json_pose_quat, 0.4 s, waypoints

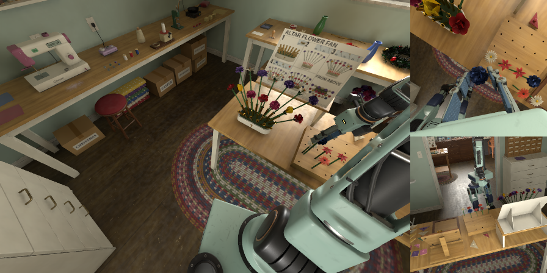R 484 -203 253, 15 10 -98, 47 -88 -2, 50. Base. Camera -12 157 787, 54 18 -82, 32 -95 0
{"arm": {"position": [0.484, -0.203, 0.253], "rotation": [0.030, -0.967, -0.241, -0.083], "gripper": 0.050}, "base": [0.000, 0.000, 0.000]}

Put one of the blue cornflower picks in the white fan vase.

{"arm": {"position": [0.530, -0.047, 0.261], "rotation": [-0.097, -0.960, -0.245, -0.093], "gripper": 0.044}}
